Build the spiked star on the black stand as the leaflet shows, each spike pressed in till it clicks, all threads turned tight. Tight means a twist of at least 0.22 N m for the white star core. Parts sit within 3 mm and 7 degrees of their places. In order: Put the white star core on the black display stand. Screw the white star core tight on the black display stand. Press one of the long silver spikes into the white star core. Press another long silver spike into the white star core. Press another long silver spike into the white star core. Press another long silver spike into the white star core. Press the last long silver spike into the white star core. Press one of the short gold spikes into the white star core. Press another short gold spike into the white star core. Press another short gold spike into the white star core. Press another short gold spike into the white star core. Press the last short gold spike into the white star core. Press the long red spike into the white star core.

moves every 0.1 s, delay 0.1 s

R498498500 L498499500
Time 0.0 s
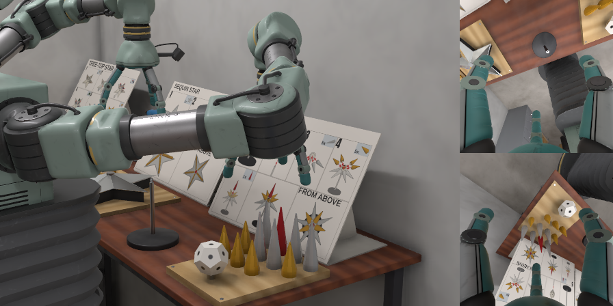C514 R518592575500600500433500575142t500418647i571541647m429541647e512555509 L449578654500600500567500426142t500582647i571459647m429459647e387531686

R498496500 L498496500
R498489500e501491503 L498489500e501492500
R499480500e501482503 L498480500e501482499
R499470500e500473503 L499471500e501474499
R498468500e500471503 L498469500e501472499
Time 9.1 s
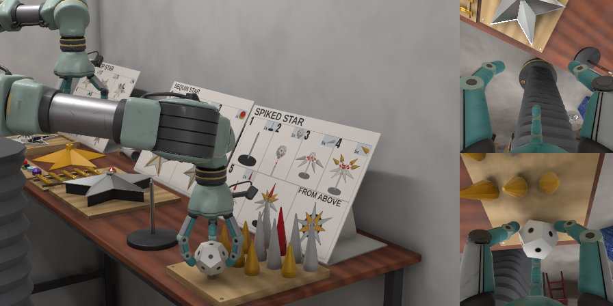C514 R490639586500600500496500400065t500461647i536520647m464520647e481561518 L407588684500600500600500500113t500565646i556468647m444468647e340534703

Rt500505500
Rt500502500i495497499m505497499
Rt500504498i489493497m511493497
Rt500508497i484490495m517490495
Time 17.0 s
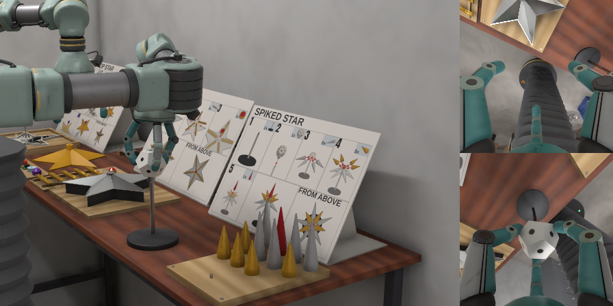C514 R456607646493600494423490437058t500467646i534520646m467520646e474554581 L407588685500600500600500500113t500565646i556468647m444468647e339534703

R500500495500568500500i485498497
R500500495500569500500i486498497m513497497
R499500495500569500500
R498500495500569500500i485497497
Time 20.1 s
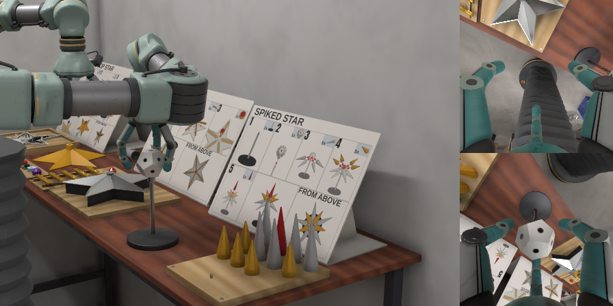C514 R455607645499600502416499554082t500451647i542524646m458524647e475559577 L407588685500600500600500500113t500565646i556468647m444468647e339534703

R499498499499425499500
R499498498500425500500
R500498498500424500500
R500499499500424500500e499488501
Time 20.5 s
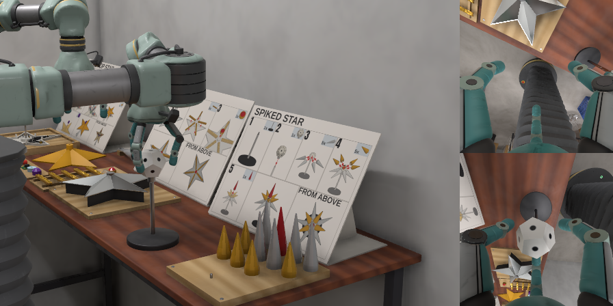C514 R455607645500600500404500471082t500451647i542524646m458524647e475551578 L407588685500600500600500500113t500565646i556468647m444468647e339534703

R500499499500424500500
R499499499500424500500
R499499499500424500500
R499498499500424500500
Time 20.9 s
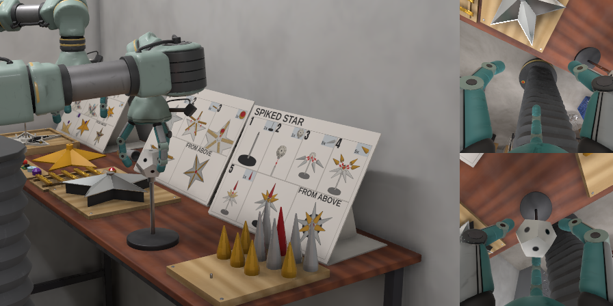C514 R455607645500600500461500408082t500451647i542524646m458524647e475546577 L407588685500600500600500500113t500565646i556468647m444468647e339534703

R499498499500425500500
R500498499500425500500
R499499499500424500500
R500499499500424500500
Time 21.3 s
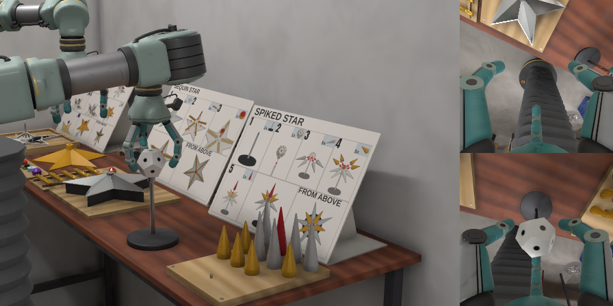C514 R455607645500600500545500411082t500451647i542524646m458524647e474541577 L407588685500600500600500500113t500565646i556468647m444468647e339534703

R499499499500424500500
R499499498500424500500
R499499499500424501500
R501498499500424500500e498495502
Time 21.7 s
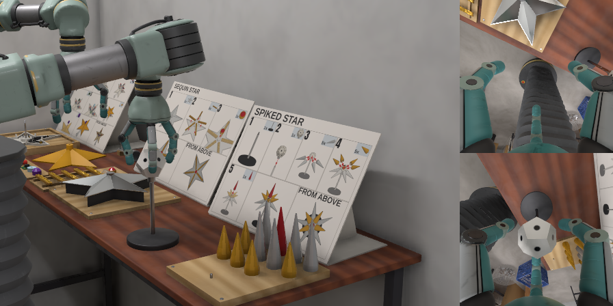C514 R455607645500600500597500477082t500451647i542524646m458524647e473537578 L407588685500600500600500500113t500565646i556468647m444468647e339534703

R502498499500425500500
R502498499500427500500
R502499498500433500500
R501499498500453500500
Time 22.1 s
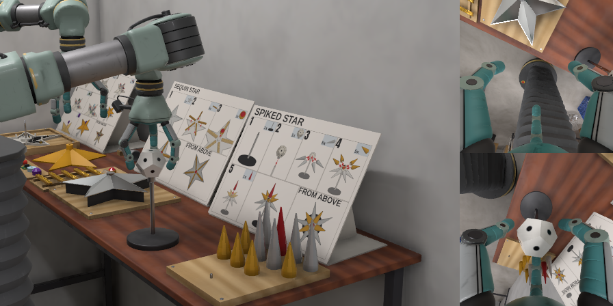C514 R456607645500600500581500559082t500451647i542524646m458524647e473534578 L407588685500600500600500500113t500565646i556468647m444468647e339534703

R500499499500474500500
hold
hold
hold
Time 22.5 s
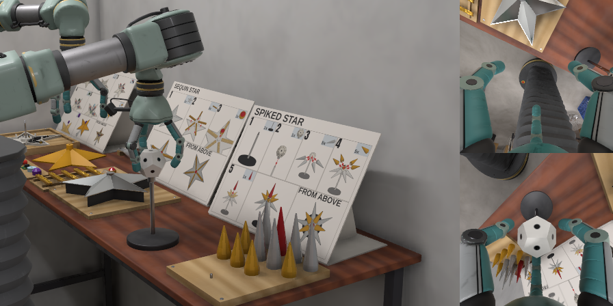C514 R456607645500600500558500581082t500451647i542524646m458524647e473533578 L407588685500600500600500500113t500565646i556468647m444468647e339534703

hold
Rt500505500i496498500m504498500
hold
Rt500505500i496497500m504498500
Rt500505500i496497500m504497500
Rt500505500i496498500m504497500
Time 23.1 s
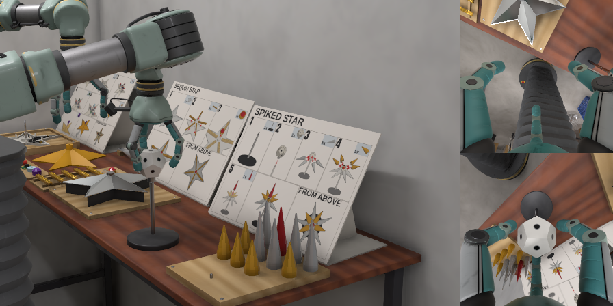C514 R456607645500600500558500581074t500456647i539523646m461523647e472533578 L407588685500600500600500500113t500565646i556468647m444468647e339534703

Rt500505500i496498500m504497500
Rt500506500i496498500m505498500
Rt500501500i500501500m505498500
Rm505498500
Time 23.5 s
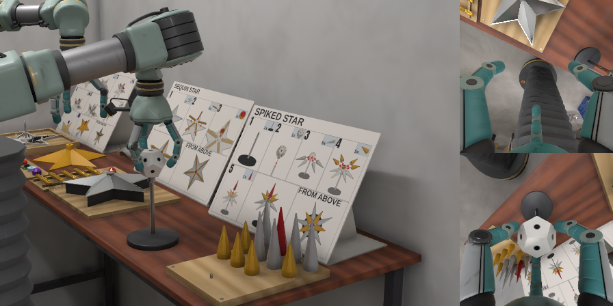C514 R456607645500600500558500581064t500461647i536521647m466519647e472533578 L407588685500600500600500500113t500565646i556468647m444468647e339534703

Rm505497500
R500499499t500506499i496497499m503498499
Rt500510498i491494498m507496498
Rt500512497i488492497m510494496
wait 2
R500498499500501500500
R500498499500513500500
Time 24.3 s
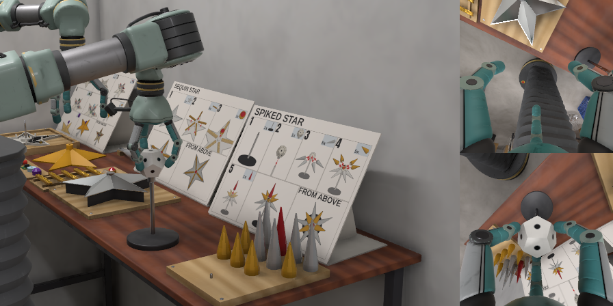C514 R456607645500600500558500581060t500462647i535521646m470518646e473533578 L407588685500600500600500500113t500565646i556468647m444468647e339534703

R500498499500533499500
R499498499500552499500
R499498498500563499500
R499498498501567499500
